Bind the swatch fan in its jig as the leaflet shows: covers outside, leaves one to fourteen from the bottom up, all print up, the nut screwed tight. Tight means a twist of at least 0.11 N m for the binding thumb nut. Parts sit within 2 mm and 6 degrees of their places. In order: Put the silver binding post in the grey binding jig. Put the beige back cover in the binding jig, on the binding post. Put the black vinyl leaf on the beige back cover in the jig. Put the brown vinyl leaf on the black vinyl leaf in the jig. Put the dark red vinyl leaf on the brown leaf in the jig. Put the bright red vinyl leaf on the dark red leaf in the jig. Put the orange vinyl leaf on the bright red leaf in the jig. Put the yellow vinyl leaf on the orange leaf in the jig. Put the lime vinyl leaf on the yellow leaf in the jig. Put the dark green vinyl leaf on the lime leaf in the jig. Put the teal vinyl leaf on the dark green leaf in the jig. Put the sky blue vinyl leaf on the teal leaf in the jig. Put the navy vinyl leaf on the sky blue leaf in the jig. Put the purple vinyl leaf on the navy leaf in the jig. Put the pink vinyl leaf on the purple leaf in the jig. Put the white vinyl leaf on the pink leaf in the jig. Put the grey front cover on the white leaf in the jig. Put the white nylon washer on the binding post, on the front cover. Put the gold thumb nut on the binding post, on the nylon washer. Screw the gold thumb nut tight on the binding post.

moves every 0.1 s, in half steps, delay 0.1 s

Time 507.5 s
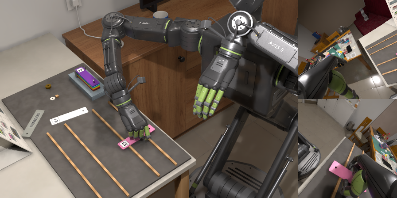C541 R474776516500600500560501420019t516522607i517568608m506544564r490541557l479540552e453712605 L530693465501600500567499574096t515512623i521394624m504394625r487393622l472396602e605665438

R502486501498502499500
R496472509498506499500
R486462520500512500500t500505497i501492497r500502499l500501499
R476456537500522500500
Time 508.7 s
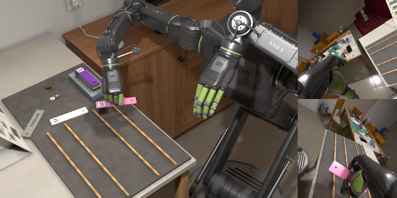C541 R454755544500600499507499400019t517522607i517568608m506545563r490543556l478542550e475712638 L530693465500600500567499574096t515512623i521394624m504394625r487393622l472396602e605666438

R456492563502538500500e547516538
R456496563502538500500
R455498561502536501500
R457498560500536502500
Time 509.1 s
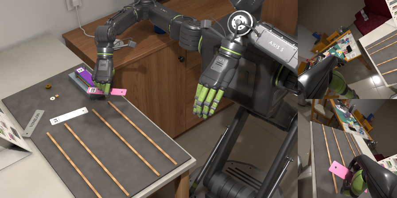C541 R446754556500600499482499402019t517522607i517568608m506545563r490543556l478542550e483714644 L530693465500600500567499574096t515512623i521394624m504394625r487393622l472396602e605665438

R458498562500538502500
R457498560500536502500e536508520
R455498561502536500500e529510515
R457498560502536500500
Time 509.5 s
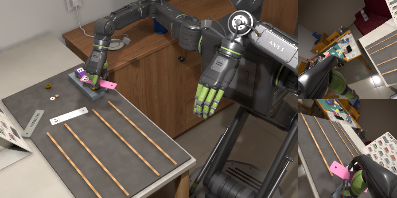C541 R435754571500600499452499412019t517522607i517568608m506545563r490543556l478542550e493716649 L530693465500600500567499574096t515512623i521394624m504394625r487393622l472396602e605665438

R457496560500538502500
R457496560500538502500
R457498560500536500500
R460500555502532500500
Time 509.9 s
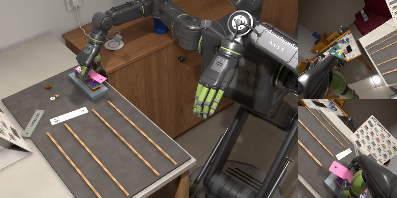C541 R425754585500600499430499429019t517522607i517568608m506545563r490543556l478542550e497715652 L530693465500600500567499574096t515512623i521394624m504394625r487393622l472396602e605665438

R468504545502528501500e507504502
R480506528500518502500
R489506515500510502500
R497504505
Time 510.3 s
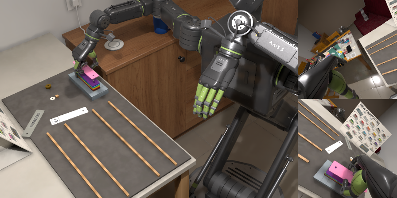C541 R420756592500600500420499440019t517522607i517568608m506545563r490543556l478542550e499715652 L530693465500600500567499574096t515512623i521394624m504394625r487393622l472396602e605665438

hold
R501498498
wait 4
R501498496
hold
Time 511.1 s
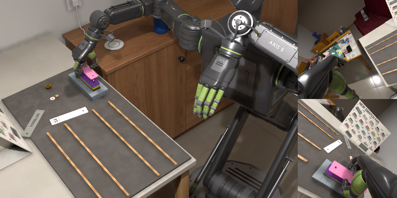C541 R420756593499600500420499440019t517522607i517568608m506545563r490543556l478542550e499715652 L530693465500600500567499574096t515512623i521394624m504394625r487393622l472396602e605665438

hold
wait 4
R502502500
R502506500502502501500
R502508500
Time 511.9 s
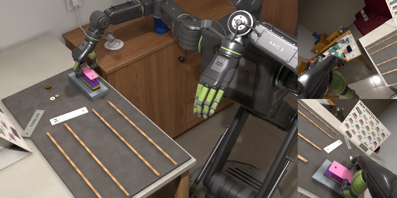C541 R420757592499600500420499441019t517522607i517568608m506545563r490543556l478542550e499715652 L530693465500600500567499574096t515512623i521394624m504394625r487393622l472396602e605665438

R501508498
R501506498
R501504498
hold
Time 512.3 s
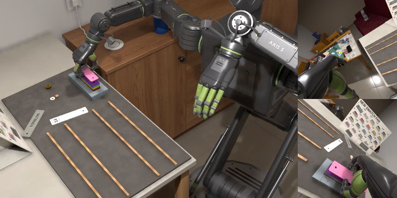C541 R420759592499600501419499441019t517522607i517568608m506545563r490543556l478542550e499715652 L530693465500600500567499574096t515512623i521394624m504394625r487393622l472396602e605665438

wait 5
R502498500
hold
R504502499
R504506499
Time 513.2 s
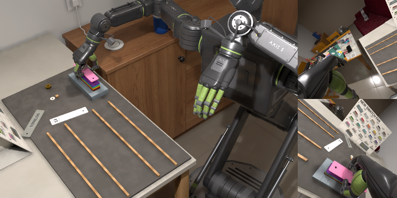C541 R420759592499600501419499441019t517522607i517568608m506545563r490543556l478542550e499715652 L530693465500600500567499574096t515512623i521394624m504394625r487393622l472396602e605665438

R501510498
R501510498
R501506498
R500502500t498505497
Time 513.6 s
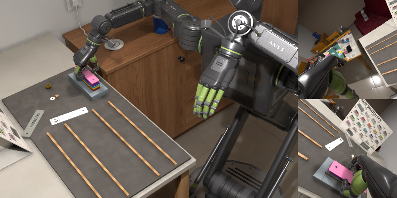C541 R420761592499600501419500441019t517523607i517568608m506545563r490543556l478542550e499715652 L530693465500600500567499574096t515512623i521394624m504394625r487393622l472396602e605665438

R500506500
R502510500
R502510500502502500500
R502508500
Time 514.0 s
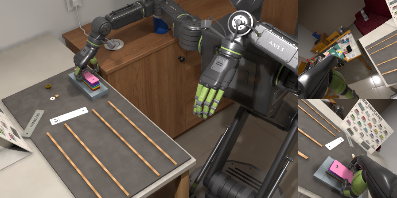C541 R420763592499600501419499441019t516523607i517569608m506545563r490543556l478542550e499715652 L530693465500600500567499574096t515512623i521394624m504394625r487393622l472396602e605665438

hold
hold
R502506500
hold
hold
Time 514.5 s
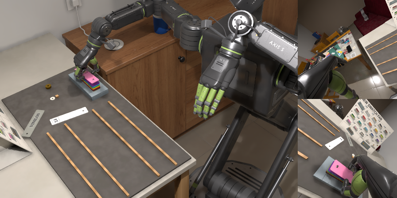C541 R420763592499600501419500442019t516523606i517569608m506545563r490543556l478542550e499715652 L530693465500600500567499574096t515512623i521394624m504394625r487393622l472396602e605665438

hold
hold
hold
hold
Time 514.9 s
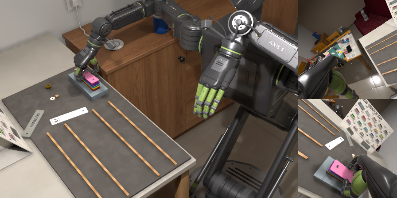C541 R420763592499600501419500442019t516523606i517569608m506545563r490543556l478542550e499715652 L530693465500600500567499574096t515512623i521394624m504394625r487393622l472396602e605665438

hold
hold
hold
hold
hold
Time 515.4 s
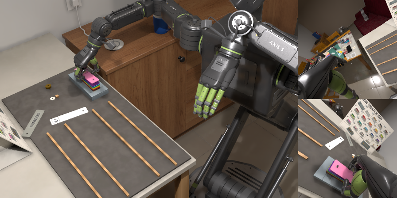C541 R420763592499600501419500442019t516523606i517569608m506545563r490543556l478542550e499715652 L530693465500600500567499574096t515512623i521394624m504394625r487393622l472396602e605665438

hold
hold
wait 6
Rt500504499i501492498
hold
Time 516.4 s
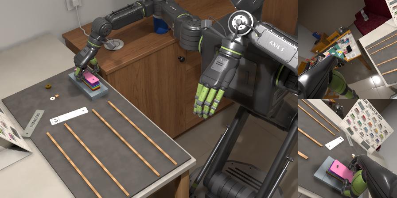C541 R420763592499600501419500442019t516523606i517569608m506545563r490543556l478542550e499715652 L530693465500600500567499574096t515512623i521394624m504394625r487393622l472396602e605665438

hold
hold
R502500500
R501498498
R501498498
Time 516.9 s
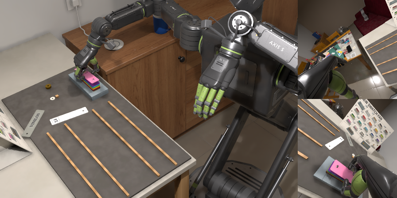C541 R420763592499600501419500442019t516523607i517569608m506545563r490543556l478542550e499715652 L530693465500600500567499574096t515512623i521394624m504394625r487393622l472396602e605665438

R503498497
hold
R501500498t501503498i501494498
R501502498t501502498i501495498m500500501r500500501l501500502
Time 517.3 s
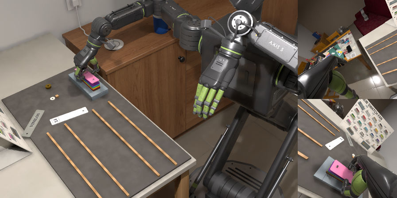C541 R420763592499600501419500442019t516523607i517569608m506545563r490543556l478542550e499715652 L530693465500600500567499574096t515512623i521394624m504394625r487393622l472396602e605665438

R501504498m500499502r500499502l501499502
hold
R500502500
R502500500
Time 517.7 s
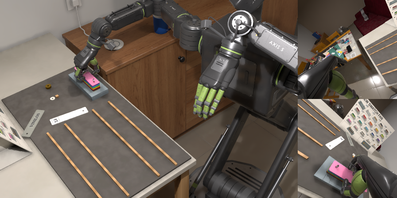C541 R420764592499600501419500442018t516523607i517569608m506544565r490542558l479541552e499715652 L530693465500600500567499574096t515512623i521394624m504394625r487393622l472396602e605665438

Rt500504498i501493498
hold
Rm500501499r500501499l500501499
hold
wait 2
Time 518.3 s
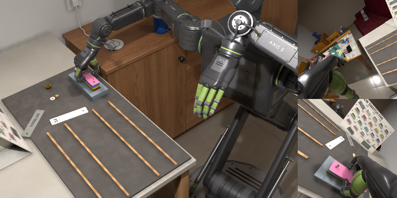C541 R420764592499600501419500442019t516523607i517569608m506545564r490543557l478542551e499715652 L530693465500600500567499574096t515512623i521394624m504394625r487393622l472396602e605665438

hold
Rt500502499i501496499
Rt499500500i500499500
Rt500498500i500502500
Rt499495501i499504500
Rt499492501i499510499m500499503r500500502l500499501
Rt499494500i499508499m500499505r500498503l500498504
Rm500499507r500499503l500499503
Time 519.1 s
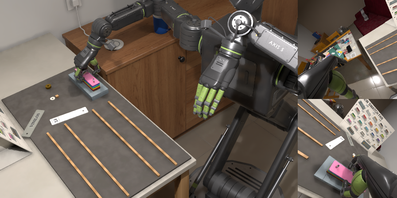C541 R420764592499600502419500442025t516518608i517573608m506545564r490543557l478542552e499715652 L530693465500600500567499574096t515512623i521394624m504394625r487393622l472396602e605665438

Rt501500499m500500506r500497504l501499506
Rm500500505r500498504
hold
Rm500500502r500500502
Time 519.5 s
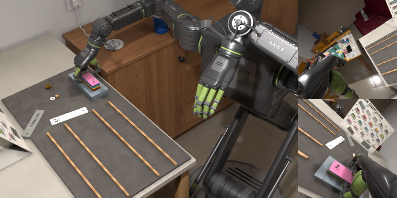C541 R420764592499600502419500442030t516516607i516578607m506544572r490540562l479540558e499715652 L530693465500600500567499574096t515512623i521394624m504394625r487393622l472396602e605665438

R502498500r500500502l500500501
hold
hold
Rr500501501
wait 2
R502490500
R501484498498498499500
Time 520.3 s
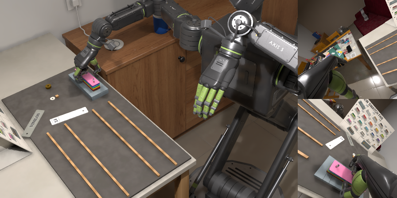C541 R420764592499600502419500442030t516516607i516578607m506544574r490540566l479540559e499715652 L530693465500600500567499574096t515512623i521394624m504394625r487393622l472396602e605665438

R500478492498492499500
R496476483498486499500e486510493
R493484473498476499500
R489494464500468500500
